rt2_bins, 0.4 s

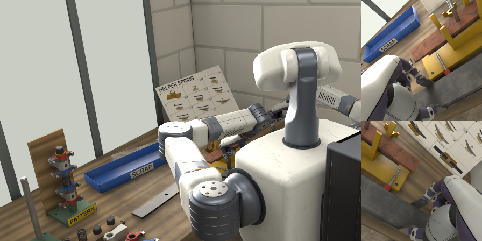R 614 -499 896, -1 0 -100, 96 29 -1, 31, tips 14 16 124, 15 79 125, 6 45 63, -10 42 56, -22 42 51. L 518 -182 894, -1 1 -100, -96 -30 1, 31, tips 17 -15 124, 17 -78 125, 6 -45 63, -10 -43 56, -22 -42 51. Base. Camera -497 612 1598, 80 -46 -38, -53 -84 -9

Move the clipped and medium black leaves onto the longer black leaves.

0 128 128 123 128 128 128 212 128 128 128 128 128 128 128 128 128 128 128 128 128 128 128 128 128 123 128 128 128 212 128 128 128 128 128 128 128 128 128 128 128 128 128 128 128 128 128 128
